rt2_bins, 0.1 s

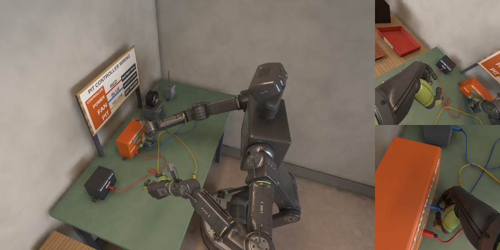R 670 -65 847, 52 33 -79, -23 -84 -50, 7, tips 12 31 105, 18 60 108, 7 45 62, -10 43 56, -22 41 50. L 477 282 1080, 46 -75 -48, -74 -62 26, 12, tips 17 -28 106, 17 -66 108, 6 -44 74, -10 -40 66, -22 -39 59. Base. Camera 235 816 1963, 12 -70 -70, -98 -18 1

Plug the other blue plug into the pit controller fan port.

0 126 129 128 126 124 129 240 128 128 128 128 128 128 128 128 128 128 128 128 128 128 128 128 128 128 128 128 128 222 128 128 128 128 128 128 128 128 128 128 128 128 128 128 128 128 128 128
